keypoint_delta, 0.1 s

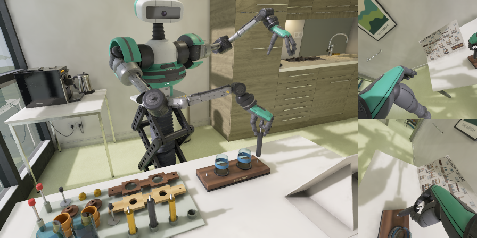R 324 392 752, 0 100 -2, 98 0 -21, 7, tips 17 31 124, 16 62 125, 6 45 63, -10 43 56, -22 41 51. L 521 104 1096, 0 100 0, -61 0 79, 96, tips 15 12 123, 21 -106 124, 4 -106 125, -13 -107 122, -28 -104 102. Base. Camera 1309, -2 38 92, 100 5 0

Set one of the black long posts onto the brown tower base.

R500505500506501498492501501t501520493i503480493m500500500r500500500l500500500 L500500500
